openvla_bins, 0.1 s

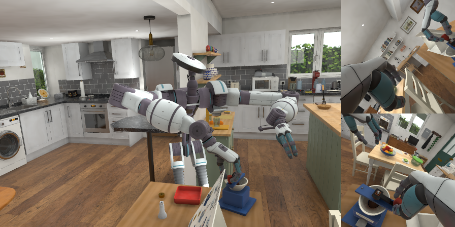R 263 283 1105, 13 95 27, 80 6 -59, 17, tips 22 39 153, 33 78 155, 9 76 155. L 575 194 1177, 22 90 -37, 31 30 90, 45, tips 21 -25 153, 33 -91 155, 9 -90 154. Base. Camera 691, -5 -98 -20

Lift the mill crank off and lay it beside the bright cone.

128 128 128 128 128 128 24 128 127 128 128 127 128 128 128 128 128 128 128 128 128 128 98 128 128 128 128 128 128 128 128 128 128 128 128
